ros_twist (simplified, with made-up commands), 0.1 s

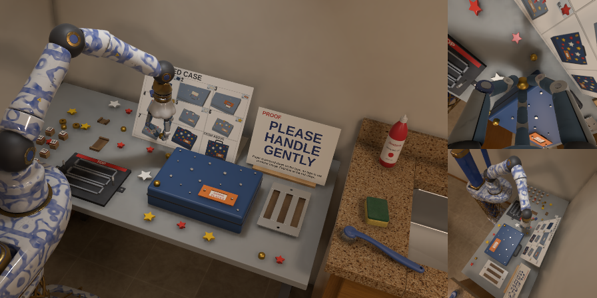R 525 -243 132, -1 1 -100, 21 -98 -1, 19, tips 0 -16 147, 15 9 147, -16 9 146. Base. Camera -786 -723 1215, 76 15 -63, 26 -96 9

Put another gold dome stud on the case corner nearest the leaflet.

twist: {linear: {x: -0.022, y: -0.179, z: -0.034}, angular: {x: 0.02, y: -0.08, z: -0.05}}
gripper: {position: 0.004}
thumb: {thumb_x: 0.000, thumb_y: 0.000, thumb_z: 0.000}
index: {index_x: 0.000, index_y: 0.000, index_z: 0.000}
middle: {middle_x: 0.000, middle_y: 0.000, middle_z: 0.000}
cmd_vel: {linear: {x: 0.000, y: 0.000}, angular: {z: 0.00}}
